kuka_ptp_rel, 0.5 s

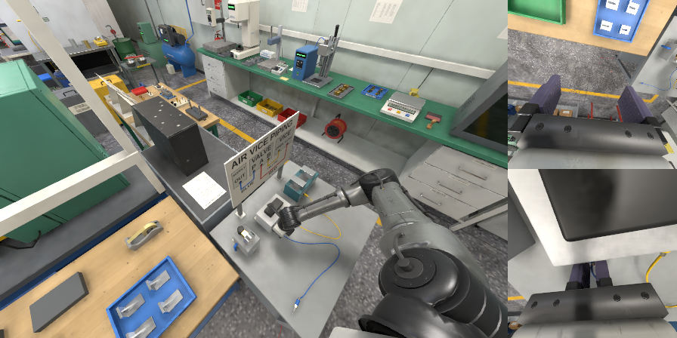R joints 24 64 -74 108 38 -54 57, 329 -360 902, 15 0 -99, 0 -100 0, 12. L joints 100 68 -77 121 105 -107 56, 404 331 1397, 0 0 -100, 0 -100 0, 94. Torso joints 573. Base. Camera 213 -56 1718, 44 -47 -77, -73 -69 0

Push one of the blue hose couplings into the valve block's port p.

R: PTP_REL {A1 -0.13, A2 0.07, A3 0.03, A4 0.19, A5 -0.33, A6 0.08, A7 0.26}
R: GRIP(32.3)
L: PTP_REL {A1 0.01, A2 0.03, A3 0.00, A4 -0.03, A5 -0.02, A6 -0.04, A7 -0.06}
